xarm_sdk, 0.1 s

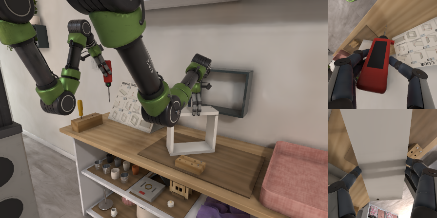R 668 -138 1010, -2 -1 -100, -72 -69 2, 93, tips 0 -55 145, 12 55 147, -12 55 146. L 502 271 1175, 29 -37 -88, 70 71 -7, 35, tips 0 20 141, 12 -33 148, -12 -32 148. Base. Camera -209 -552 1314, 79 53 -30, 56 -83 1
right.set_servo_cartesian([668.0, -137.7, 1009.6, 179.0, 0.4, -46.1])
right.set_gripper_position(626)
right.move_thumb(0.0, -54.6, 145.1)
right.move_index(11.5, 55.4, 146.5)
right.move_middle(-11.5, 55.4, 146.5)
left.set_servo_cartesian([502.3, 271.3, 1174.7, -175.6, 27.5, 137.2])
left.set_gripper_position(233)
left.move_thumb(0.0, 19.5, 141.0)
left.move_index(11.5, -32.6, 147.7)
left.move_middle(-11.5, -31.8, 147.8)
base.move(0.0, 0.0, 0.0)

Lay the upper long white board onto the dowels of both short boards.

right.set_servo_cartesian([668.4, -137.9, 1003.4, 179.1, 0.5, -46.2])
right.set_gripper_position(526)
right.move_thumb(0.0, -12.3, 138.7)
right.move_index(11.5, 19.2, 143.6)
right.move_middle(-11.5, 19.2, 143.6)
left.set_servo_cartesian([502.6, 271.1, 1175.6, -175.6, 27.4, 137.2])
left.set_gripper_position(134)
left.move_thumb(0.0, -12.1, 122.5)
left.move_index(11.5, 2.3, 135.3)
left.move_middle(-11.5, 0.8, 137.4)
base.move(0.3, 0.1, 0.0)
